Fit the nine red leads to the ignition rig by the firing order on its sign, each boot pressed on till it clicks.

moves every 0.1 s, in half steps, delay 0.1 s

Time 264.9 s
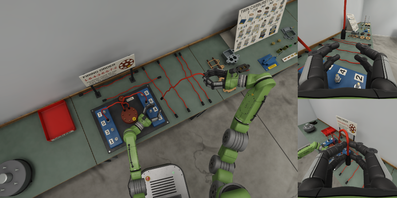C570 R583707354412541526528500596002t518493647i518511647m482513646r482490646e620727278 L524792335565509575575500434040t518528646i518472646m482472647r482528647e499793212

hold
hold
hold
hold
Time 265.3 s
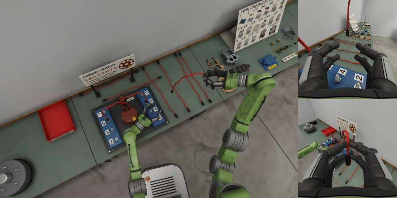C570 R583707354412541526528500596002t518493647i518511647m482513646r482490646e620727278 L524792335565509575575501434040t518528646i518472646m482472647r482528647e499793212

hold
hold
hold
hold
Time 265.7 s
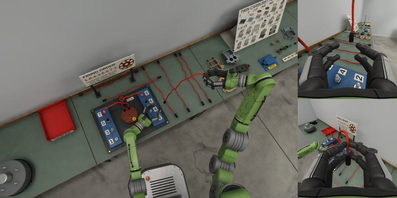C570 R583707354412541526528500596002t518493647i518511647m482513646r482490646e620727278 L524792335565509575575501434040t518528646i518472646m482472647r482528647e499793212

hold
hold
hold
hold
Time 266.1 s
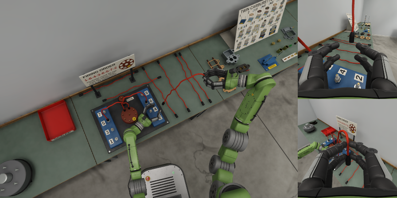C570 R583707354412541526528500596002t518493647i518511647m482513646r482490646e620727278 L524792335565509575575501434040t518528646i518472646m482472647r482528647e499793212

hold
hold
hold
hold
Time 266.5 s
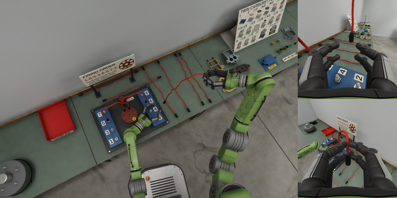C570 R583707354412541526528500596002t518493647i518511647m482513646r482490646e620727278 L524792335565509575575501434040t518528646i518472646m482472647r482528647e499793212

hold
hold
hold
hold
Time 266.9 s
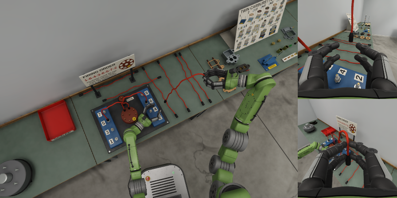C570 R583707354412541526528500596002t518493647i518511647m482513646r482490646e620727278 L524792335565509575575501434040t518528646i518472646m482472647r482528647e499793212

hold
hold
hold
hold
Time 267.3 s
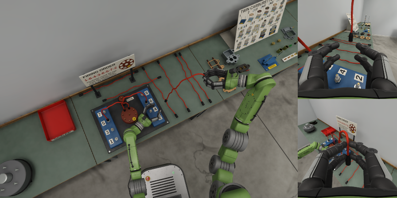C570 R583707354412541526528500596002t518493647i518511647m482513646r482490646e620727278 L524792335565509575575501434040t518528646i518472646m482472647r482528647e499793212

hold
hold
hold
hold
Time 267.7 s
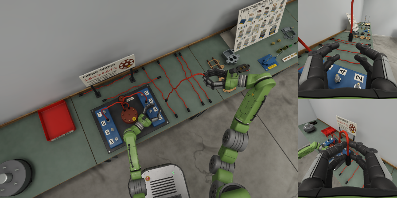C570 R583707354412541526528500596002t518493647i518511647m482513646r482490646e620727278 L524792335565509575575501434040t518528646i518472646m482472647r482528647e499793212

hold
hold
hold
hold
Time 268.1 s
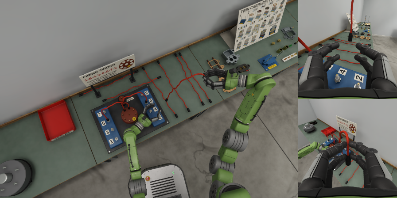C570 R583707354412541526528500596002t518493647i518511647m482513646r482490646e620727278 L524792335565509575575501434040t518528646i518472646m482472647r482528647e499793212

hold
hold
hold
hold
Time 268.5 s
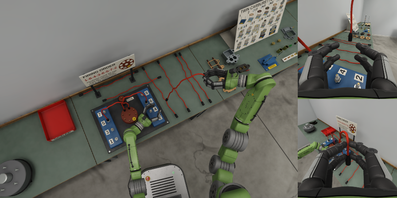C570 R583707354412541526528500596002t518493647i518511647m482513646r482490646e620727278 L524792335565509575575501434040t518528646i518472646m482472647r482528647e499793212

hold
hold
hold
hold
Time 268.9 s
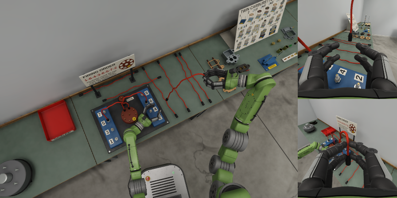C570 R583707354412541526528500596002t518493647i518511647m482513646r482490646e620727278 L524792335565509575575501434040t518528646i518472646m482472647r482528647e499793212

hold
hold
L524480518503502498500t500497500i500503500m500504500r500496500
L548464538506502498500i500504499m500505499r500495499
L554462543506500501500t500490497i500515496m500515495r500485495
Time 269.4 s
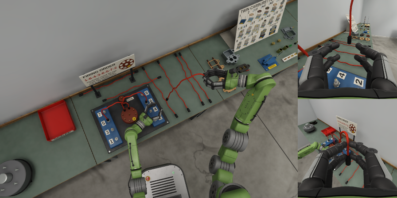C570 R583707353412541526528500596002t518493647i518511647m482513646r482490646e620727278 L528789338566507575575501434038t518527646i518473646m482473647r482526647e499793214

L548466538504500499500t500499500i500501500m500501500r500499500
L536472529504500499500t500493498i500510497m500510497r500490497
L524482518t500503501i500495502m500494502r500506502
L513490508m500496502
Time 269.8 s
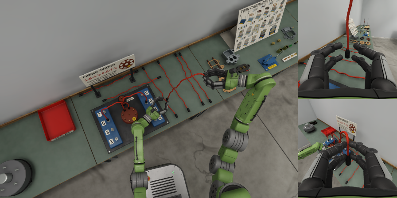C570 R583707354412541526528500596002t518493647i518511647m482513646r482490646e620727278 L538783346566505575575503434023t518521645i518481644m482482644r482518645e501790222

L504494502
Lt500502501m500497501r500503501
hold
hold
L507500507t500496500i500504500m500505500r500496500
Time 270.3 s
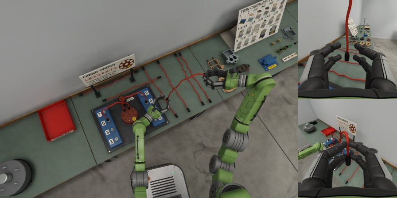C570 R583707354412541526528500596002t518493647i518511647m482513646r482490646e620727278 L539782347566505575575503434032t518524646i518477646m482476647r482524646e502789223

L517500518499500503500t500495500
L517500518i500504500m500505500r500496500
L511498512498500501500t500496500i500504500m500505500r500496500
L505498507t500495500i500504500m500505500r500496500
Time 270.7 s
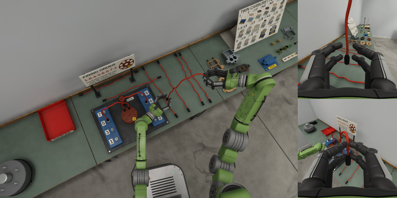C570 R583707354412541526528500596002t518493647i518511647m482513646r482490646e620727278 L542782351566506575575504434023t518520646i518480646m482481647r482520646e503788226

L501500502i500504500m500505500r500496500
L502498499t500496500i500504500m500505500r500496500
Lt500496500i500504500m500505500r500496500
Lt500496500i500504500m500505500r500496500
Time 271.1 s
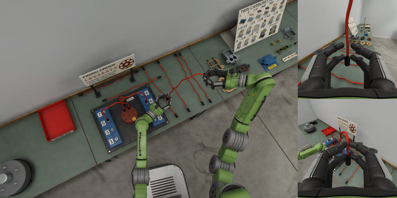C570 R583707354412541526528500596002t518493647i518511647m482513646r482490646e620727278 L543782352566507575575504434014t518515646i518485646m482487647r482516646e503787228

Lt500496500i500504500m500505500r500496500
Lt500496500i500504500m500501499r500501500
Lt500495500i500504500m500500499r500501500
Lt500495500i500504500
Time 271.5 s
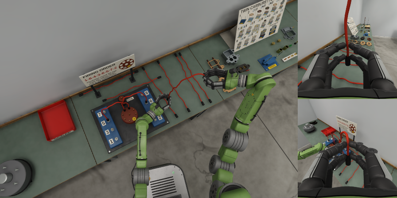C570 R583707354412541526528500596002t518493647i518511647m482513646r482490646e620727278 L543782352566507575575504434005t518510647i518489646m482489647r482515647e503787228

Lt500495500i500505500
Lt500494500i500506500
Lt500493499i500507499
Lt501497499i500506499
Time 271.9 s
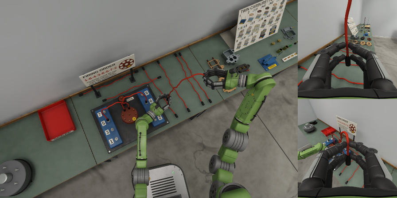C570 R583707354412541526528500596002t518493647i518511647m482513646r482490646e620727278 L543782352566507575575504434004t518508649i518489648m482488647r482515647e503787228

Lt501487494i500517492m500513495r500486495
Lt501479489i500528485m500524489r500475489
Lt500481490i500525487m500520491r500480491
Lt501484492i500521490m500515493r500485494
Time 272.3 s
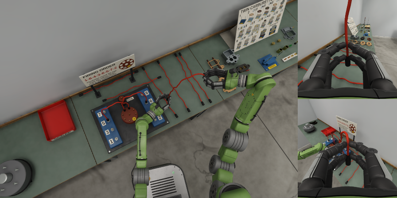C570 R583707354412541526528500596002t518493647i518511647m482513646r482490646e620727278 L543782352566507575575504434003t518508648i518489648m482490646r482512646e503787228

Lm500516493
R484508491501502502500 L486500490t501483492i500522489m500517492r500484493
R453534477502506503500 L453500474498502501500i500523489
R428554465503510505500 L424502460498506501500t501482491i500524488m500518491r500483492
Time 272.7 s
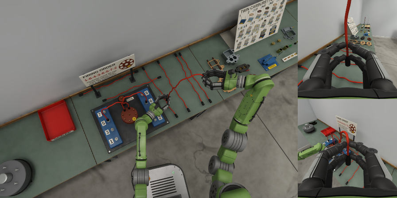C570 R581709353412540527530500595002t518493647i518511647m482513646r482490646e619729277 L541783350566507575574504433003t518508648i518489648m482490646r482512646e503788227

R416560458505512507500 L415502454498508501500t501480490i500527486m500521490r500480490
R416560458503512508500 L415502454498506501500t501478488i500530483m500524487r500477488
R420564460502510506500 L418504454498506501500t501476487i500533481m500527485r500474486
R424566462502510506500 L419502456497508502500t501474485i500535478m500530483r500471484
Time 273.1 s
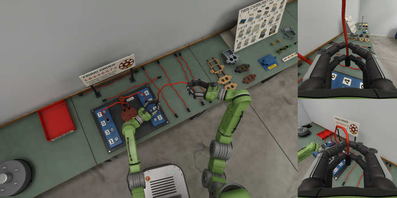C570 R563723345414535537539499592002t518493647i518511647m482513646r482491646e609750267 L522784341569509572572503430002t518508648i518489648m482490646r482511646e497789222

R422566464503510508500 L419504456497508502500t501473484i500537477m500531482r500470483
R421564462505510507500 L416504455498506501500
R421564462503510505500e479536466 L418504454498506501500e468512500
R419564463502510506500 L421502455498508501500
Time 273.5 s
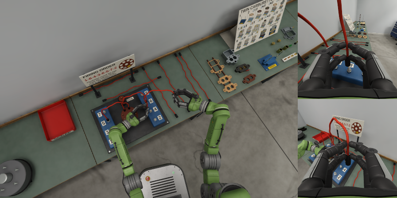C570 R546737338416530545547498588002t518493647i518511647m482512646r482490646e600767253 L505785331573511568568503427002t518508648i518489648m482491646r482511646e492789219

R419564466503512508500 L422504456497510499500
R418562469503512505500 L425502454498510501500
R418562471503510505500 L430506454500510500500
R416560473503510505500 L432506454500510500500
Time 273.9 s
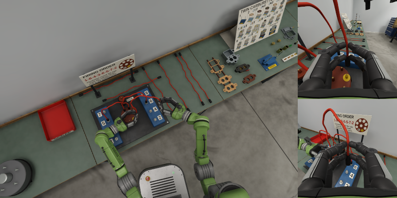C570 R527751331419526553554499584002t518493647i518511647m482512646r482491646e594779239 L488786321577512563563502422002t518508648i518489648m482491646r482511646e485790219

R415560475502510503500 L434506456499510498500
R415560475501510504500 L434504453501510497500
R415560475501510504500 L434504453502512499500
R418560476502510503500 L435506455500512500500
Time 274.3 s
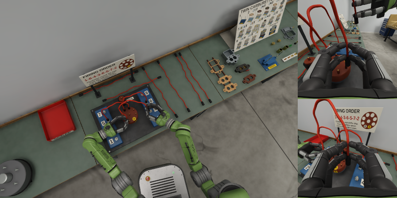C570 R508764326423523559561500579002t518493647i518511647m482512646r482491646e591786231 L473787311581510557557501418002t518508648i518489648m482491646r482511646e477787220

R418560476503510505500 L435506455499510498500
R419558477503510505500 L439506457499508498500
R424552484502508503500 L446506464500502500500
R431546491502506503500 L455506473500494500500
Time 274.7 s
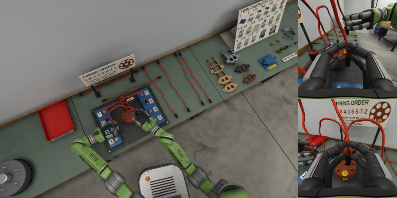C570 R489778322427519565566500575002t518493647i518511647m482512646r482491646e587790228 L459789302585509552552500415002t518508648i518489648m482491646r482511646e467783221

R440536500501504502500 L465510485500486500500
R445528508501504502500 L474510494500478500500
R451522514 L482512502500470500500
R458520516e461506524 L489512505501466502500e519516482
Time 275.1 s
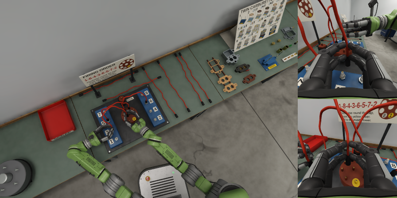C570 R475786323429518568569500573002t518493647i518511647m482512646r482491646e579791231 L450792299577509563563500422002t518508648i518489648m482491646r482511646e465784217

R464516515500502500500 L492510506501468502500
R472510512 L493508505500474500500
R481506508 L497504502500482500500
R489504505 L499500503502490499500
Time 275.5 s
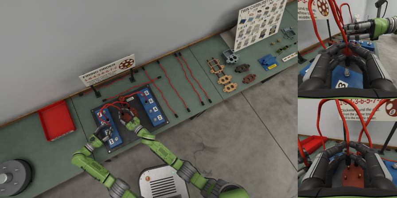C570 R467789326429517568570500572002t518493647i518511647m482512646r482491646e572791236 L448794301562509578578500437002t518508648i518489648m482491646r482511646e473788211

hold
L502500499500498500500
L503498498
hold
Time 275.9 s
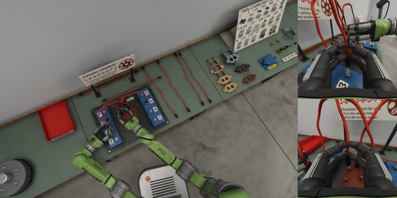C570 R466790327429518568570500572002t518493647i518511647m482512646r482491646e570791237 L447795302559509580580500440002t518508648i518489648m482491646r482511646e475789210

hold
R502498499
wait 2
R504498499 L504498499
R507498500 L507498500
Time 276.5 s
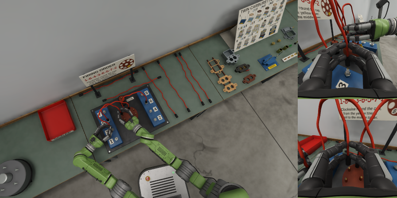C570 R466790327429518568570500572002t518493647i518511647m482512646r482491646e570790237 L447795302559509580580500440002t518508648i518489648m482491646r482511646e475789209

hold
hold
R502498499
hold
R502506499 L502504499
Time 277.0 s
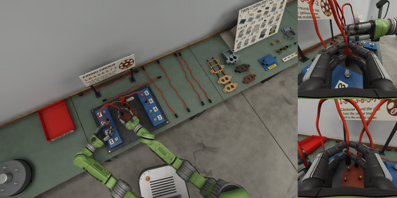C570 R466789327429517568570501572002t518493647i518511647m482512646r482491646e571791237 L448795302559509580580500440002t518508648i518489648m482491646r482511646e476790209

R503516501502500499500 L502514499501500502500
R503522501 L502520499
R504522499 L503520501
R504520499 L502520499
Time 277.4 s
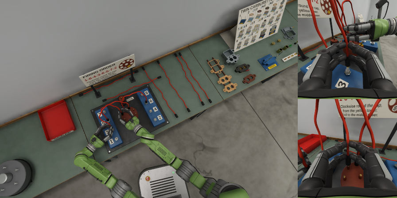C570 R466793327429517568570500572002t518493647i518511647m482512646r482491646e571791237 L448798302559509580580500440002t518508648i518489648m482491646r482511646e475790209

R503518498 L503518498
R504516495 L502516496
R505516494 L502516496
R505516497 L504516495
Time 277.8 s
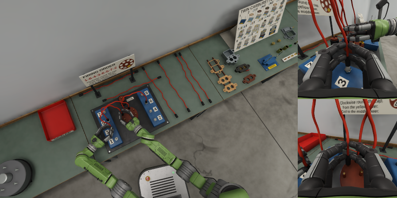C570 R467797327429517569570500572002t518493647i518511647m482513646r482490646e572793236 L448802302559508580580501441002t518508648i518489648m482491646r482511646e475791209

R503516498 L503514498
R503512498 L502512499498502501500
R503510498499502498500
L503510498
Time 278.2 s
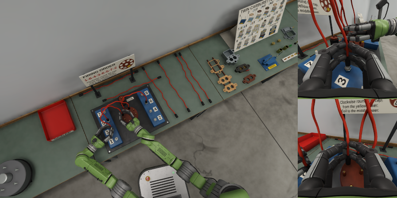C570 R467798327429516569570500572002t518493647i518511647m482513646r482490646e572793236 L448803302560508580580501440002t518508648i518489648m482490646r482511646e475791210

hold
hold
R504522499t500528482i500460473m500464477r500535477 L504518499t501469480i500541471m500535476r500465478
R503534498t500536473i500450458m500453463r500545463 L503528498t501461471i500551456m500546462r500455464
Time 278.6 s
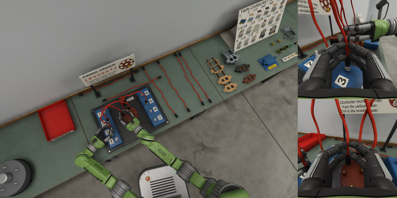C570 R467798327430516569570500571002t518493647i518511647m482513646r482490646e572793236 L448803302560508580580501440002t518508648i518489648m482490646r482511646e475791210

R505544497t500538472i500449456m500452461r500547461 L503532498t501460469i500552453m500547460r500454462
R504550499 L503532501r500454462
R501548502t500537472r500546461 L504534502
L502534503
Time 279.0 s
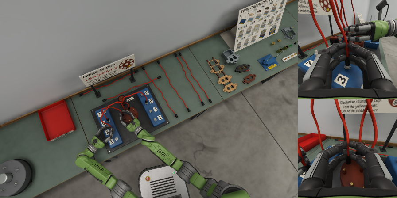C570 R467800326429513569570500571001t518494647i518511647m482513646r482491645e572794236 L448804301559507580580503440002t518507648i518489648m482491646r482511645e474792210

hold
hold
R502528503 L502520503
R501510502 L502508503
R501502502 L502500503
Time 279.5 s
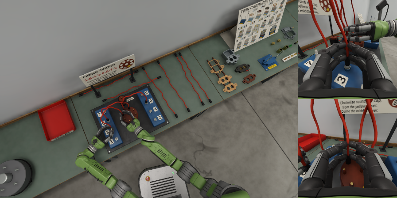C570 R467800326429514569570500571001t518494647i518511647m482513646r482491645e572795236 L448804301559507580580502440001t518507648i518489648m482491646r482511645e474792210

R501494502 L504496502
R503494501 L503494501
R503494501
hold
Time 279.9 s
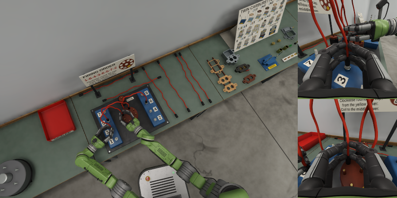C570 R467799326430517569570500571001t518494647i518511647m482512646r482492645e572794235 L448804301560509580580501440001t518507648i518490648m482491646r482511645e475792209

hold
Rt500534475i500452461m500455466r500543466 Lt501464473i500549459m500543465r500457467
R503496498t500517488i500470481m500472484r500525484 L504498499t501481487i500531480m500525484r500474485
Rt500496498i500497496m500497498r500500498 Lt501503497i500503495m500500498r500498498
R503498498t500488500i500508499m500507500r500490501 L503498498t501511499i500491499m500490501r500508501
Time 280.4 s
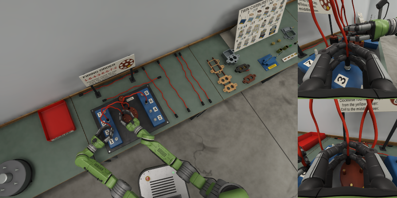C570 R467799326430517569570500571002t518493647i518511647m482512646r482491646e572794235 L448804301560509580580501440002t518508648i518490648m482491646r482511645e475792209

R505498497t500488501i500511500m500508500r500489501 L499500496t501512499i500489499m500489501r500509501
R505500494t500489502i500511502m500508501r500490502 L496498491t500511501i500488501m500489502r500509502
R509502489t500497501i500507501m500504501r500495501 L490498482t500504501m500495501r500504501
R516500484i500501500m500500501r500499500 L485496474t500499500i500499500m500499500r500501500
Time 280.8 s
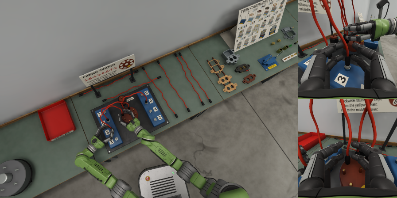C570 R468799326430517569570500571022t518480647i518519646m482519646r482481646e573794235 L447804301560509580580501440023t519520646i518481646m482481646r482519646e475791209

R525494476i500499500m500499500r500502500 L475486464t500498500i500502500m500502500r500499500
R533488470i500498500 L470478455
R538480464r500501500 L470464453
R541476460 L471452454
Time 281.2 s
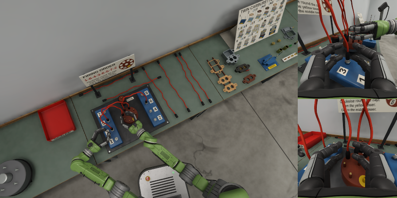C570 R473798321430517569570500571023t518481647i518520646m482519647r482481647e577796231 L442801293560509580580501440023t519519646i518480646m482480647r482520647e473790207

R538474464 L475434464
R533476470 L482420474
R523482477 L492406484
R516488484 L498396494
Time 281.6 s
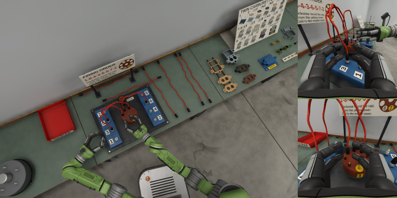C570 R480793314430517569570500571023t518481647i518519647m482519647r482481647e585796225 L436788285560509580580501440022t519519646i518481646m482481647r482519647e470786205

R510492493 L503392498
R505498497 L504392499
L503390498
L504394499
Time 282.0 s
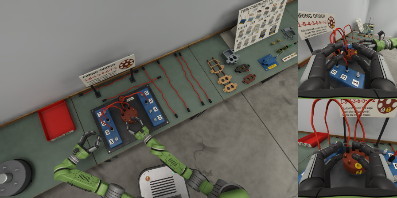C570 R482791312430517569570500571023t518481647i518519647m482519647r482481647e587796223 L435764284560509580580501440022t519519646i518481646m482481647r482519647e467779206

L508400502
L517408508500498500500
L536428517498498501500
L554446526497498502500
